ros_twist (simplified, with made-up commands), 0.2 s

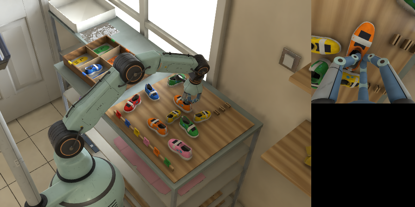R -98 -635 872, 15 0 -99, -14 -99 -2, 3, tips 0 -13 147, 6 4 147, -6 4 147. Base. Camera -960 319 2144, 53 -45 -71, -64 -77 1

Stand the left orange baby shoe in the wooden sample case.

twist: {linear: {x: 0.001, y: 0.000, z: 0.002}, angular: {x: 0.00, y: 0.00, z: 0.00}}
gripper: {position: 0.000}
thumb: {thumb_x: 0.000, thumb_y: 0.010, thumb_z: -0.005}
index: {index_x: -0.014, index_y: -0.008, index_z: -0.010}
middle: {middle_x: 0.012, middle_y: -0.009, middle_z: -0.008}
cmd_vel: {linear: {x: 0.000, y: 0.000}, angular: {z: 0.00}}
